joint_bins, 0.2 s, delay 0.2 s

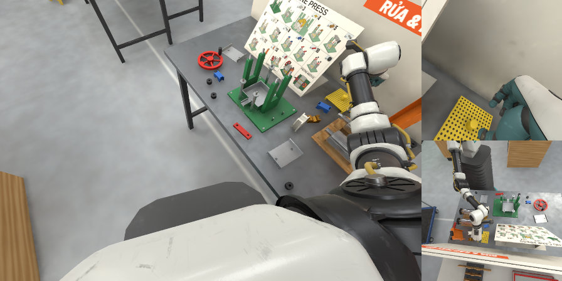R joints 27 49 59 11 -68 56, 432 -727 97, 1 -4 -100, 28 -96 4, 23, tips 15 20 124, 15 73 125, 6 43 74, -10 40 66, -21 39 60. Torso joints 356. Base. Camera 69 -23 637, 44 -12 -89, -25 -97 0

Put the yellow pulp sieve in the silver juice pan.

131 121 112 121 142 128 61 128 128 128 128 128 128 128 128 128 128 128 128 128 128 128 128 128 128 128
